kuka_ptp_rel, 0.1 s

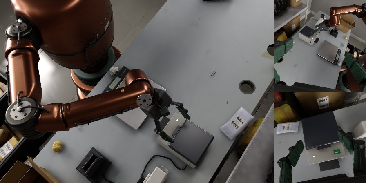R joints 97 58 -81 92 -111 66 62, 742 -150 953, 60 0 -80, 0 -100 0, 100. L joints 85 76 -30 72 -50 95 -37, 577 257 1326, 20 -79 -58, -96 -29 6, 138. Torso joints 304. Camera 861 -358 1877, -33 24 -91, 79 60 -13

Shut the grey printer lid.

R: PTP_REL {A1 0.88, A2 0.88, A3 0.49, A4 1.35, A5 1.00, A6 1.25, A7 0.14}
R: GRIP(135.4)
